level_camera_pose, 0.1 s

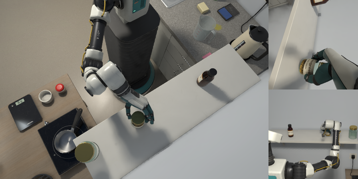R 40 750 119, -2 72 -69, 100 -1 -4, 52, tips 22 19 126, 22 86 129, 3 86 127, -13 107 122, -28 104 102. Camera 817, 4 95 30, 100 -4 0
R510688280498572431600499496052t500500500i500500500m500500500r500500500l500500500

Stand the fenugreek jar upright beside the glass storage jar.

R498687272489572431599499483037t500522496i499487500m501491498
